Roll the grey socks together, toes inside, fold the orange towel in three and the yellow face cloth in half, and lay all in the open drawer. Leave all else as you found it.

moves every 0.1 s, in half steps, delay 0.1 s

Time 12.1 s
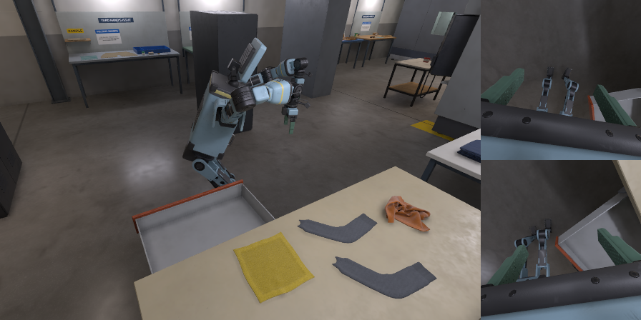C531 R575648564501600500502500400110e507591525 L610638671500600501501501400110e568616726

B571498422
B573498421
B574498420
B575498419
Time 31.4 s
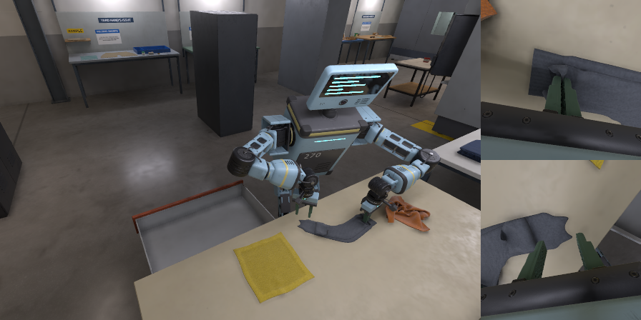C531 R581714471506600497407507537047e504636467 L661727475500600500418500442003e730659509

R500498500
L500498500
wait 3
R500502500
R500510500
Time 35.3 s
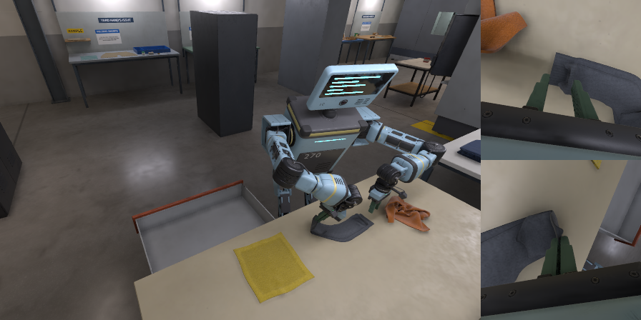C531 R600720465447582521424443531002e562644455 L666709476500600500418500442035e734649513

R532520487509500524517 L508490501
R517510493504500514500 L508488501
R504504499501500504520 L508490501500500500504
R504496499e506490502 L503490499500502500500
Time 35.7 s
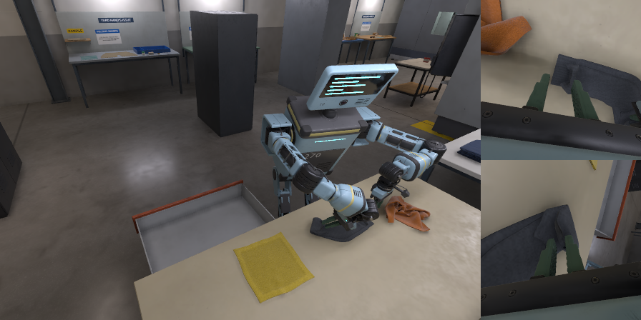C531 R606723463435571527434429526026e573649458 L668706476500600500418500442036e736648514

R505490497499500497514e506480500 L494492498500506500503
R511472493494498487500e487462494 L468496496500516500500
R513452487490496472520e458444486 L436502490501526498504
R486444477490490461500 L408504485499536497500
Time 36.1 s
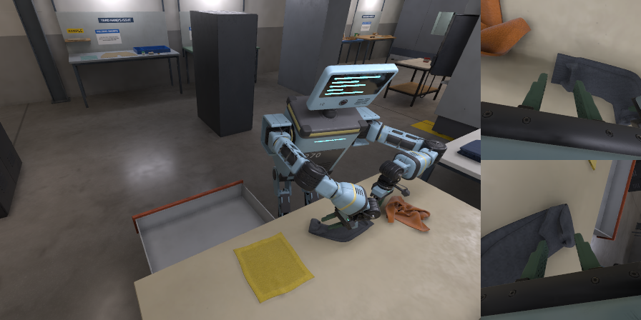C531 R607719462439576524429435527048e570641457 L664705475500600500414500449046e731648508

R443458475490482459525 L394508485499542496504e415500426
R407474474494474460500 L389510485501544496500e405500429
R388484475496468461525 L389508485501544498504e400500438
R380488476498466461500 L389510485501544498500
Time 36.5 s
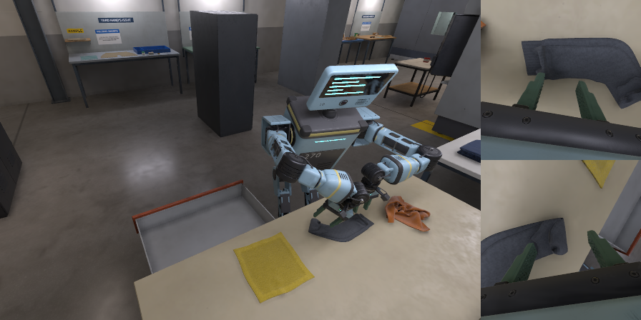C531 R594710456462592511410461518087e538631456 L641707472503600500403503478054e711648493

R378490475497466463515 L390510483499544497504
R380490476497466463500 L390510483499544497500
R383488477497466463500e334512598 L390508483499544497500
R405490482497472470500 L395508485499542497500
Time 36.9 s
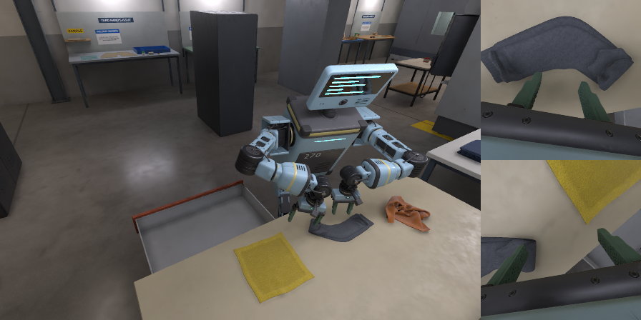C531 R568708451488599502401488494110e499632471 L618709468505600499401505511058e688649485

R437494488498482480500 L403508488499538497500
R469498492501492492500 L430508490501530498500e424496494
R489500496501498498500 L460502493500518500500
L483500494
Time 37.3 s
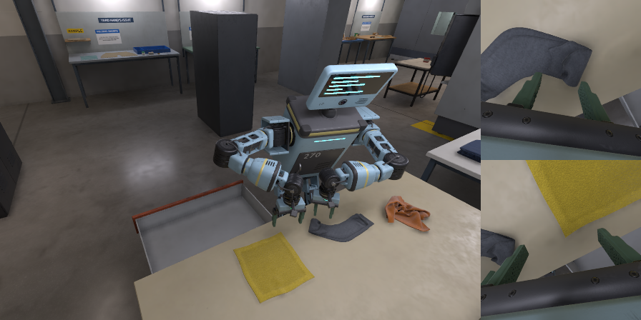C531 R556706448501600500402501482110e488634481 L599710466507600498407507536058e671649483

R502500501 L494500498500502500500
hold
hold
hold
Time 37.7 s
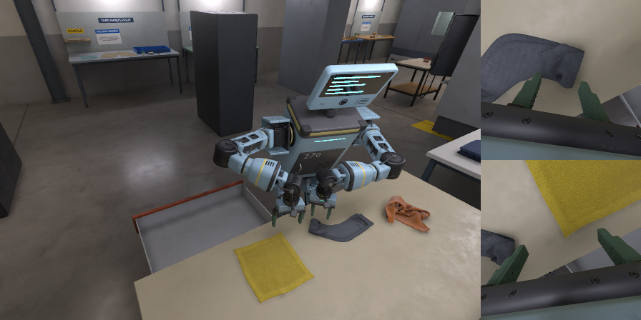C531 R556706448501600500402501483110e488634481 L598710466507600498408507537058e670649483

L499506502
L497514501
L491530503500504500500
L486546504
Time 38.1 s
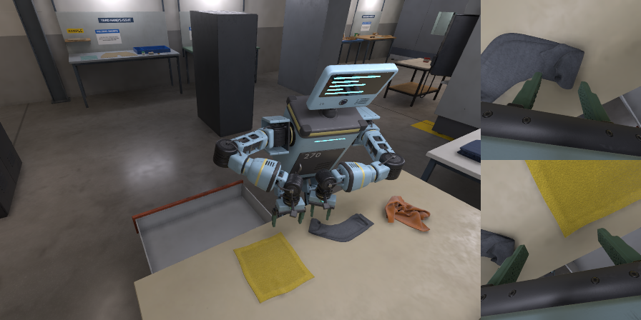C531 R557706448501600500402501483110e488634481 L597713466506600497408507538058e669651484

L486558504499504502500
L493560502
L497556501500502500500
L500550500
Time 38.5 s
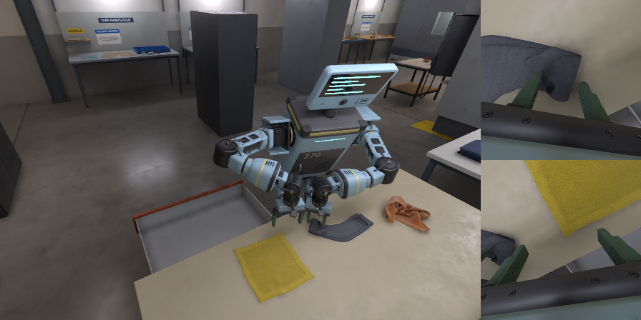C531 R557706448501600500402501483110e488634481 L595726466506600497409507540058e667658485

L500540500
L500526500
L500518500
L500514500
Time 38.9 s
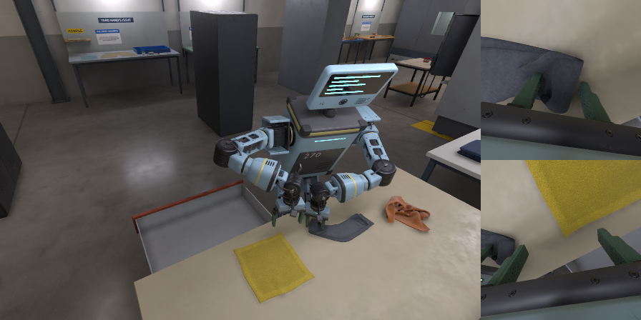C531 R557706449501600500402501483110e488634481 L595730466507600496409508540059e666660485

L500512500
hold
hold
L501512503499500502460
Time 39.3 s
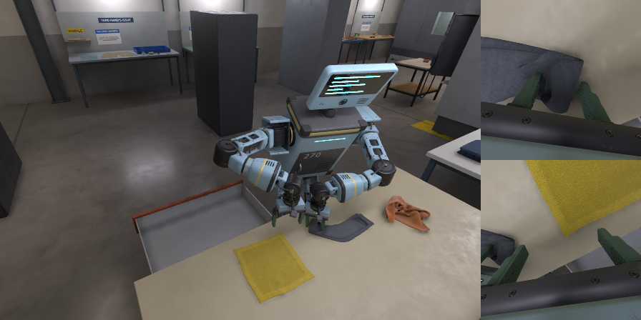C531 R557706449501600500402501483110e488634481 L595730466507600497409508540059e666660485

L501514503501500503460
L501514504501500503460
L500516506503500503490
L500516506504500501490
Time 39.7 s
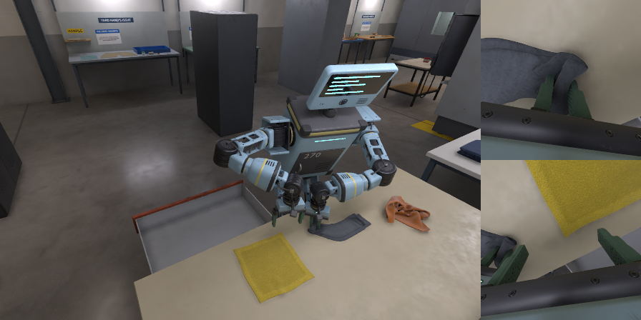C531 R557706449501600500402501483110e488634481 L595730467507600495409508540016e666660485

L503516503502500501490
L508516502502500501490
L504516506504500501493
L504516506502500501492
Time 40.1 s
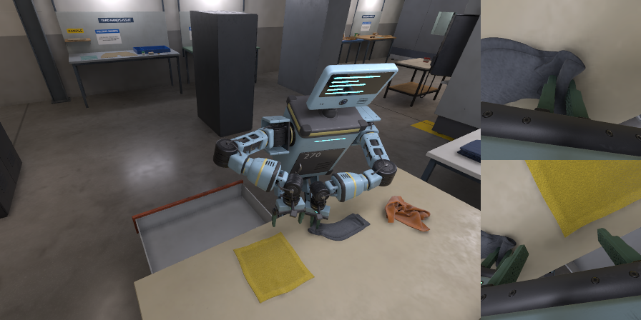C531 R557706449501600500402501483110e488634481 L596730467507600496409508540011e666660485

L502516507501500503495
L504508506503498503495
L508496502504494508495
L511472499504488514495
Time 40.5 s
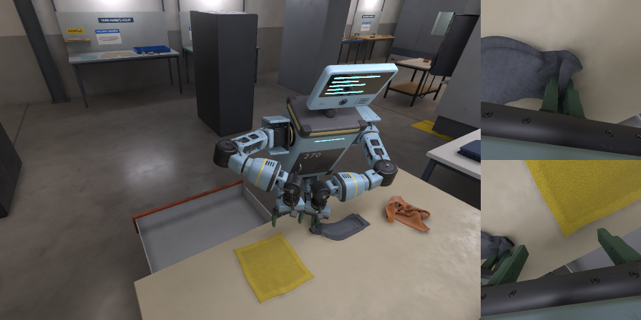C531 R556706448501600500402501483110e488634481 L596729468504600497408505539009e669660485

L516450495503482522500
L525446495502474532500
L536458499502468539500
L544470500502464545500e623522529
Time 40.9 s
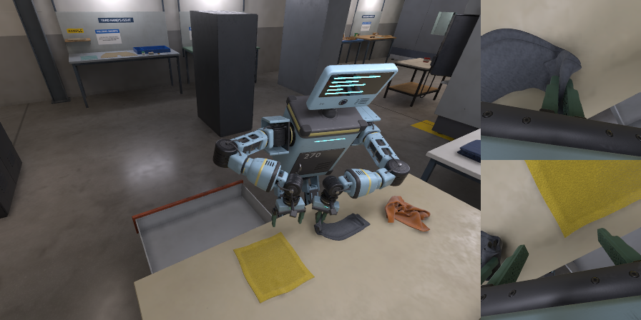C531 R556706448501600500402501483110e488634481 L601719467483598497404484522009e686661487

L549480499503460549500e628534546
L550496501502460551500e626550566
L552510502502460551500e617560582
L554528503503460549500
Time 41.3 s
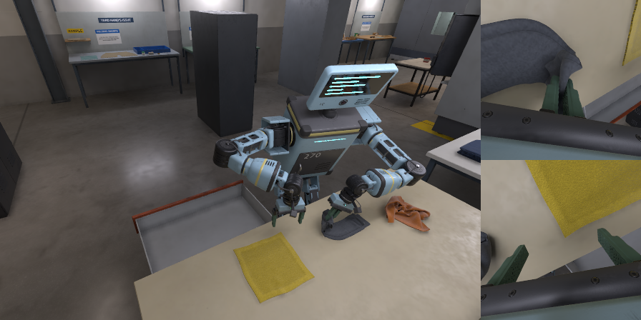C531 R557706448501600500402501483110e488634481 L612717467450586488414449494008e713670500

L552536500502462545500
L540530500500470534500
L523518501500482521510
L510508503501492511500
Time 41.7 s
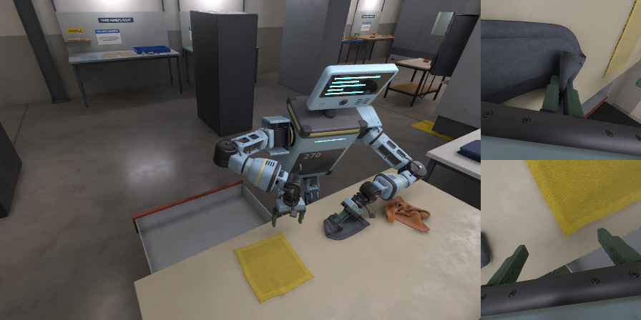C531 R557706448501600500402501483110e488634481 L621723467434571476433430476018e726680516

L504502501501498503510
L502496501
L506488502499504496507
L515466505500512481500
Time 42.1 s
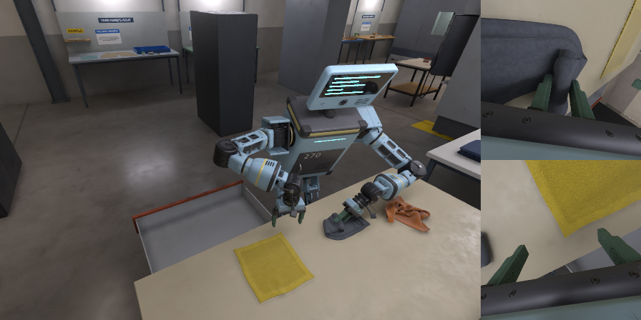C531 R556706448501600500402501483110e488634481 L622722468434571477433430476035e727680517

L519448506501524465511
L497452503503538444500e447412405
L471468499506546428506e391404376
L449482494506548422500
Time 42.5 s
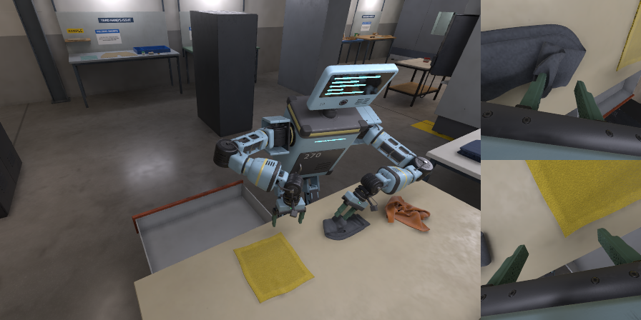C531 R557706448500600500402500483110e488635481 L622713468461592491408460495052e716663499

L439492493503546425500
L449496496503538440500
L466496495500524460500
L484498497500512479500
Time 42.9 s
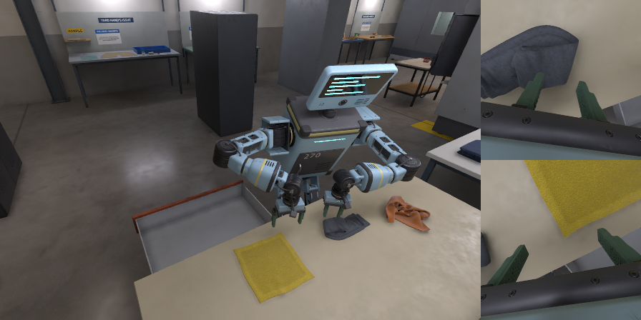C531 R556706448501600500402501483110e488635481 L611712467503600499402503521052e685652485

hold
hold
hold
hold
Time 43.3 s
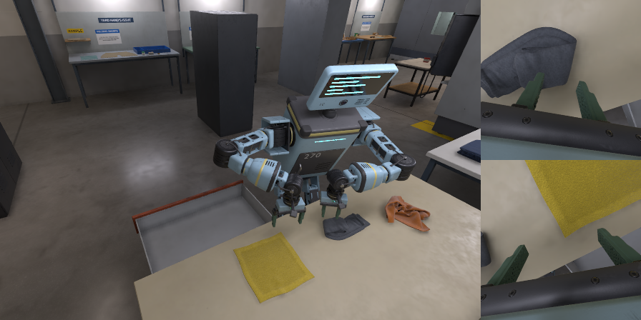C531 R557706448501600500402501483110e488635481 L610712467506600499403506523052e683651484

hold
L500502500
L499510497500498500500
L500520494500496500500
L502538488501492498500
L503556484499488497500
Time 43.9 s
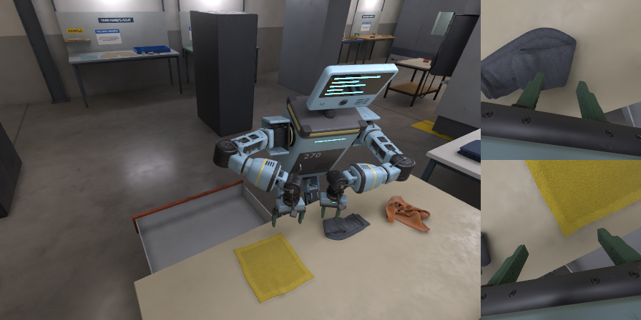C531 R556706448501600500402501483110e488635481 L610715466506600499402506521052e682654484

L502566488
L502562494
L501546498500498500500
L500526500
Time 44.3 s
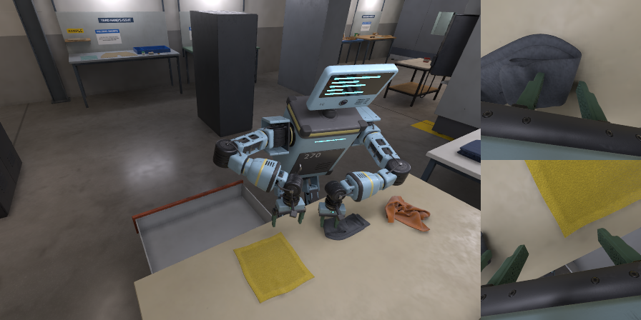C531 R556706448501600500402501483110e488635481 L611727464507600499402507516052e681659485

L500514500
hold
hold
hold
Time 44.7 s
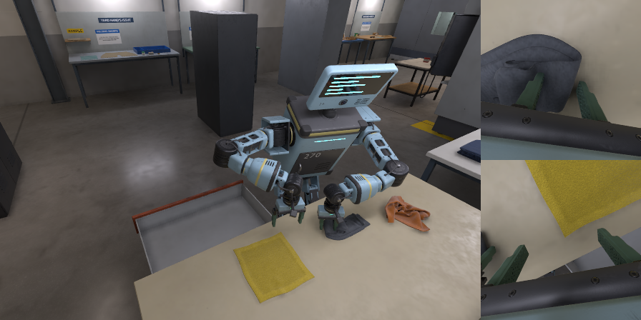C531 R556706449501600500402501483110e488635481 L611729464508600499401508515052e680661486

L501510503501502503460
L501512503501502503460
L501512504501500503460
L498514506501500503490
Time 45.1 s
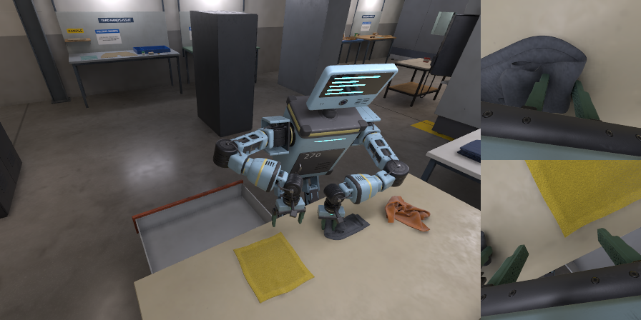C531 R557706449501600500402501483110e488635481 L611729464508600499402508516023e680661486

L498514506501500503492
L503514505499500502491
L503514505501500503492
L502514507501500503495
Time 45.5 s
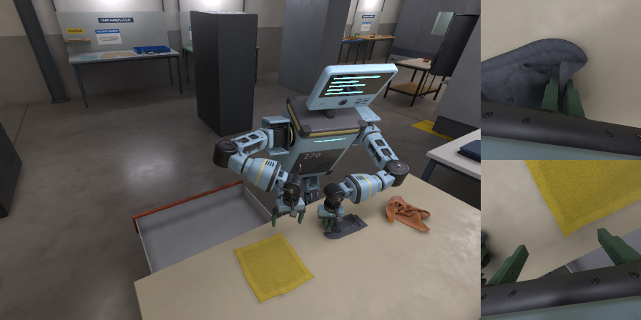C531 R556706449501600500402501483110e488635481 L611729464507600498402508516010e681661486

L504506508501498504500
L506492506499496508500
L513468504500490515500
L520444502497484522500
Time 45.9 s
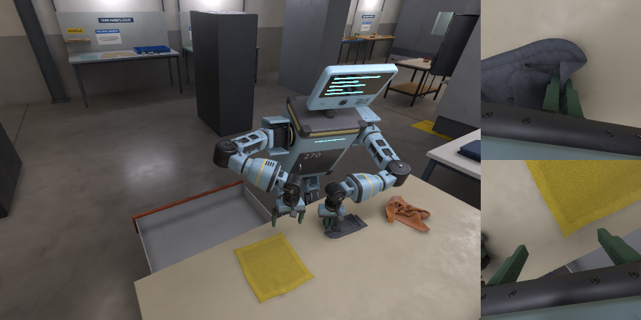C531 R556706448501600500402501483110e488635481 L612727465504600498401504514007e686661486

L529438507494474532500
L539448517493468540500e614500539
L550462522491462548500e630516559
L555476524490458551500e634532581
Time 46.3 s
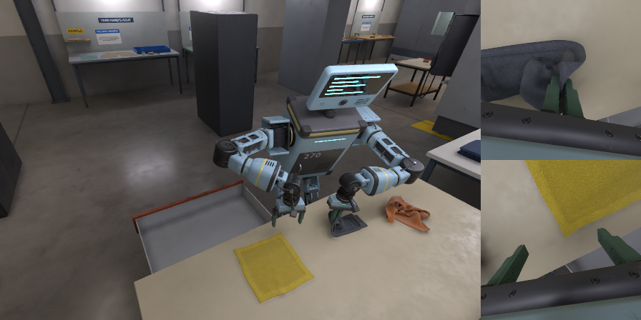C531 R556706448501600500402501483110e488634481 L619715468479597491402479494007e709661494

L557500527490458551500
L555518526490460549500
L555538526492462546500
L551544523491464541500
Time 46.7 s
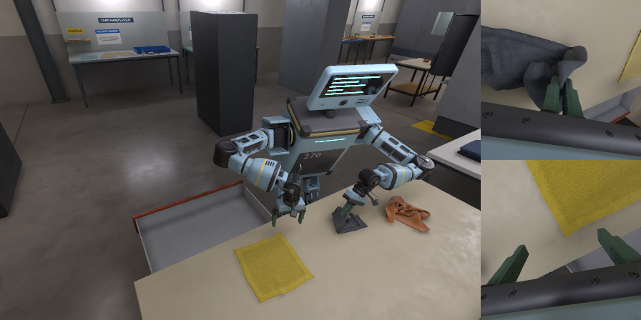C531 R557706448501600500402501483110e488635481 L631716473451583473423444469007e733672518

L538536519494474532500
L521522513496486520511
L509510505498494508500
L503502503499498502515
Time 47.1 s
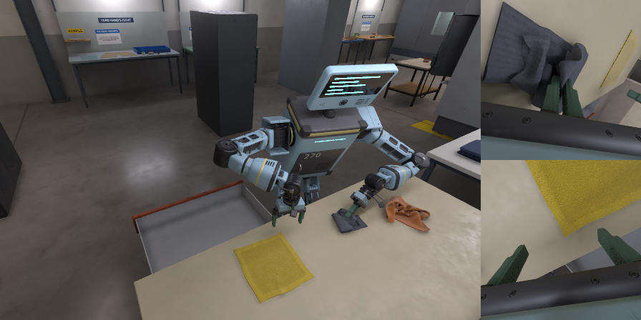C531 R557706448501600500402501483110e488635481 L638723477440570461441429461018e739678534

L501496503
L505490504501502496506
L513470506506510483500
L516450509512520468512
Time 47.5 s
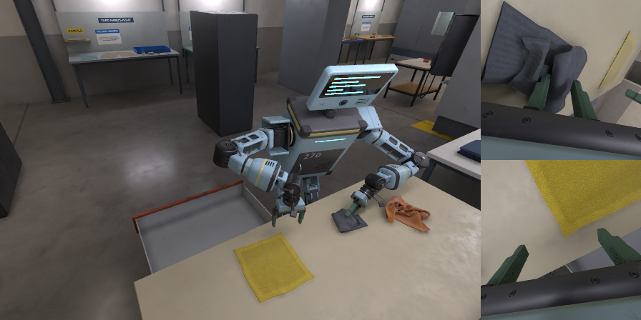C531 R556706448501600500402501483110e488635481 L638721477441571461441429461034e740677534

L496452499518530449500e458428388
L471466486523538434506e407426344
L453482476525540428500e366432337
L444494471525538430500e342440359
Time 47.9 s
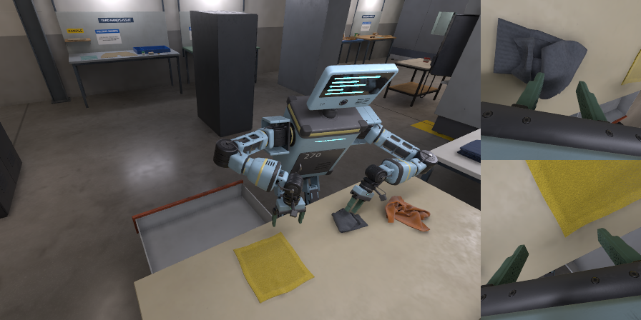C531 R557706448500600500402500483110e488634481 L636712476469594484411465471052e724660504

L449498475521532442500
L464496482515522461500
L480498489507512477500
hold
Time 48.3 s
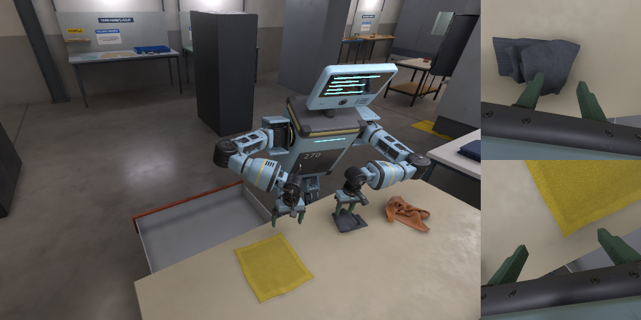C531 R556706448501600500402501483110e488634481 L627712471504600501401504489052e699653489

hold
hold
hold
L500504500500500500504
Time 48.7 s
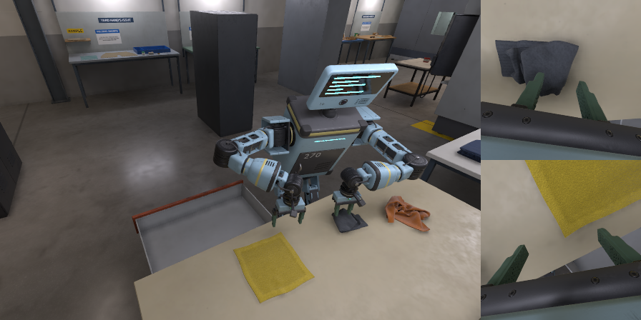C531 R557706448501600500402501483110e488634481 L627712471506600501401506490052e699653489

L501514503500502500500
L502530507
L505550510501504498500
L506560508
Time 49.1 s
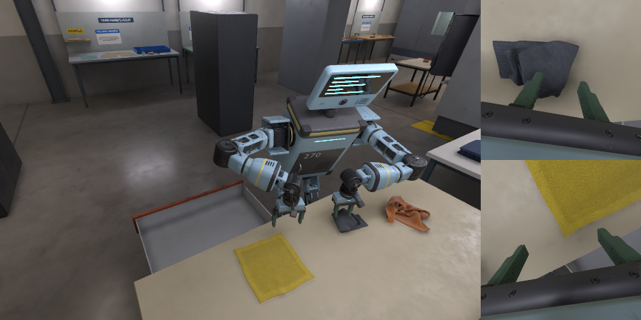C531 R556706448501600500402501483110e488634481 L627716472506600501401506491056e699656489

L503560505500502500500
L502548501
L500532500
L500518500
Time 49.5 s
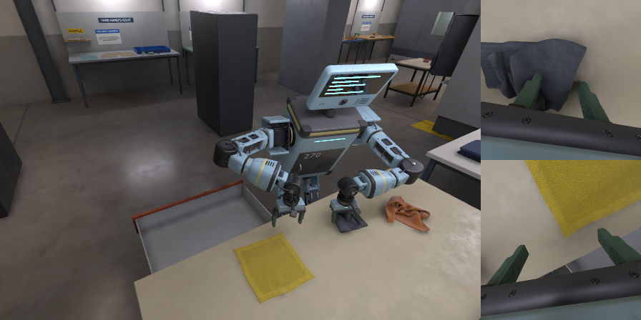C531 R556706448501600500402501483110e488634481 L628727473507600501401507493056e699662490

hold
hold
hold
L499506502499500502460
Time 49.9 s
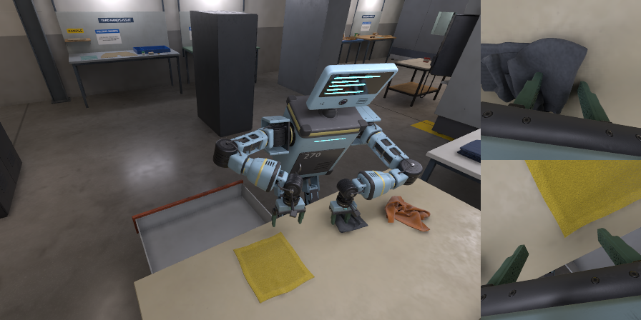C531 R556706448501600500402501483110e488634481 L628728473507600501401507493056e698662490

L501508503499500502460
L501508504499500502460
L499508504499500502490
L498510506502500501490
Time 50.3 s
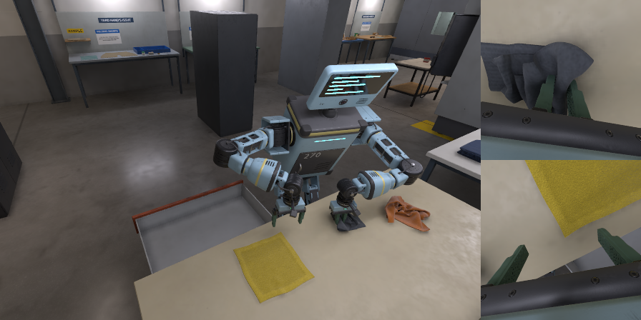C531 R557706448501600500402501483110e488634481 L628728473507600500401507493023e699662490

L501510504502500501490
L500508506499500502492
L498510506499500502492
L500510506502500501492
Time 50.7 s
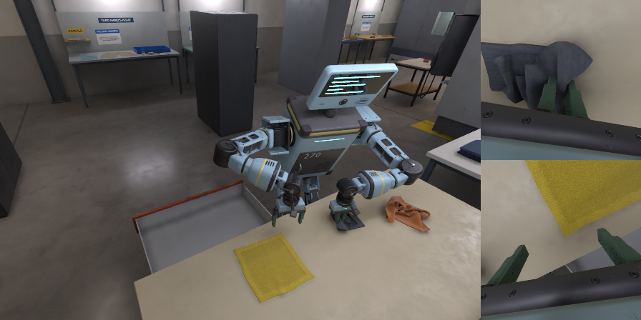C531 R556706448501600500402501483110e488634481 L628728474507600499401507493011e699662490

L501508504502500501495
L503500503501500504495
L508486502499498508495
L515458500497494516500
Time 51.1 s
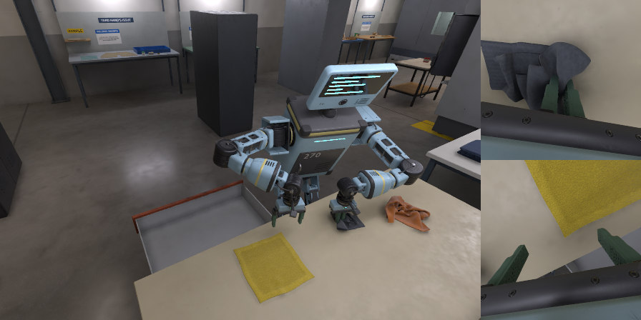C531 R556706448501600500402501483110e488634481 L628727474504600500400504492009e701662491

L521436500495490523500
L534434505492484539500
L549446510487480553500
L560472515484476562500e644522626
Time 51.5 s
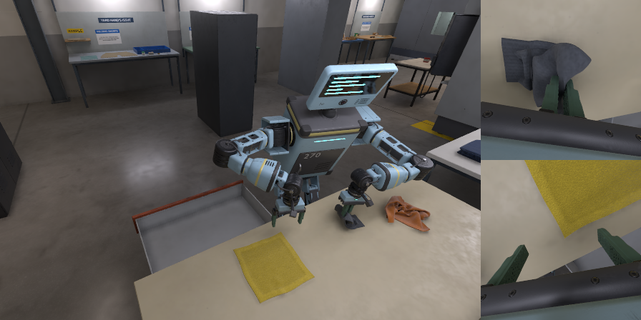C531 R556706448501600500402501483110e488634481 L634715475483598494403482484009e714660497

L562496518485476565500
L560524517487478561500
L555544513487480553500
L541542511490484537500
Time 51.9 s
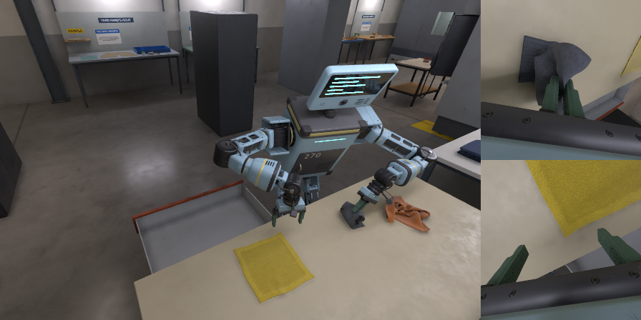C531 R557706448501600500402501483110e488635481 L647716479445580478424441473009e741666527

L525526506493490521510
R500502500 L510512501497496510508
R506502502 L503504503499498504509
R529502509498498499500 L501496503
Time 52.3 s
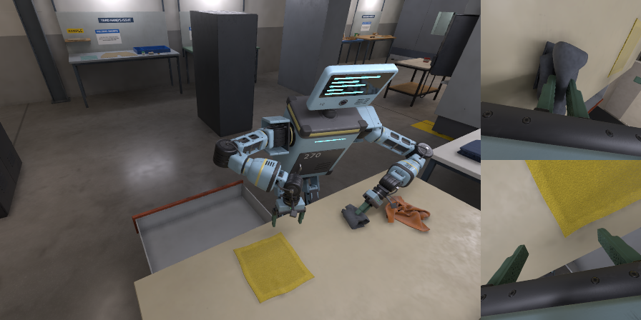C531 R557706449501600500402501483110e488635480 L651721480435570471436429472027e747669543

R551502517496496499500 L505488504501500496504
R577502527494494500500e550486455 L517470506505506485500
R595504533492494499500e566484446 L533454509509512471505
R602504535492494498500e582488442 L559452506517520461500
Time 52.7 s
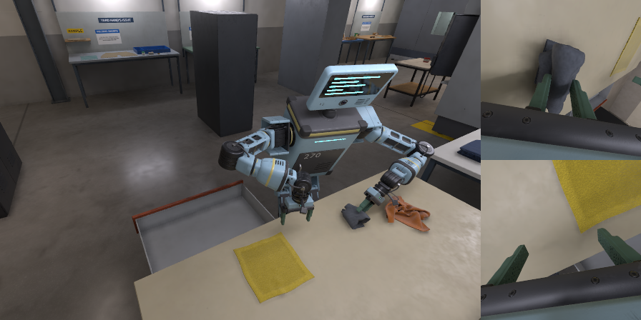C531 R572707454501600496402500479110e498632472 L655715481442578476427437472036e748664542

R605504534492494498500 L581462503524526453506
R606504536494492498500 L597478498527532450500e493452458
R606504536494492498500 L607488495529536450500e489458456
R607504534492494498500 L611494494531536451500
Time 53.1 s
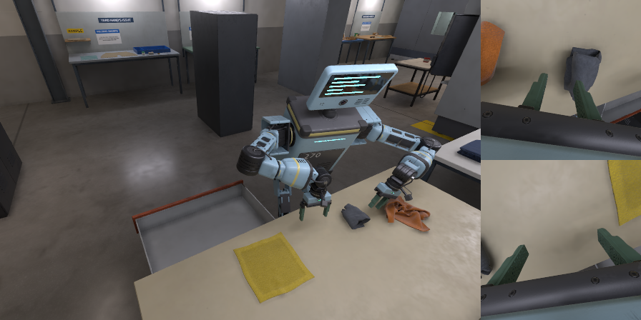C531 R595707462503600491404501474110e520631460 L675709481471596501406471483042e747654534

R604506536492494498500 L605498494530534453500
R604502536492492498500 L577498495522526465500
R604504536492492498500e616500487 L547498496514516477503
R606504536492494498500e619496496 L523500499506508487500
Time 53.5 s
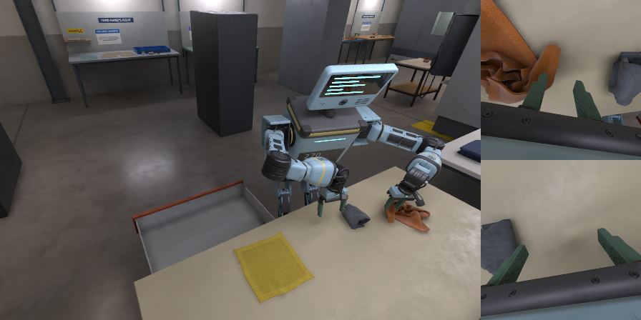C531 R618709470505599486405500469110e545632455 L692709480498598520400498499044e744651527

R606502536492494498500
R598504534494494498500
R585502530494494498500
R556502520495496496500
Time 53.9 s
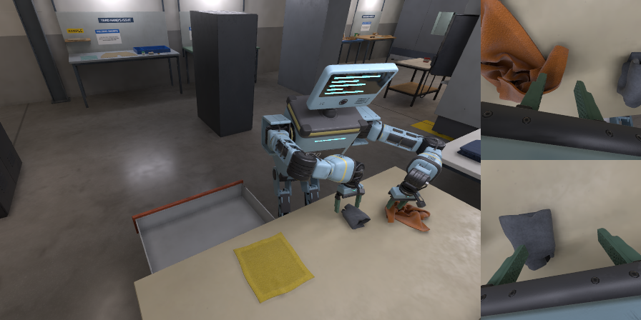C531 R637709477506598482406500466110e563633456 L693709480500598521400500500045e744650527

R530500510
R511500504
R502500501500498500500
hold
